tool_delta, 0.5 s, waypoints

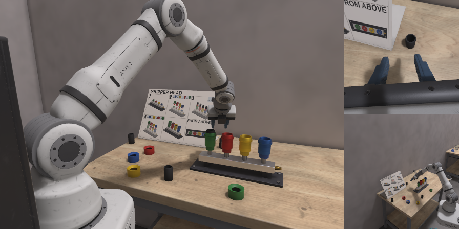R 207 289 996, 6 76 64, 100 0 -10, 46. Camera 432, 0 23 97, 100 2 0

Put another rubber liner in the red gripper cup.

R514527594491503509500
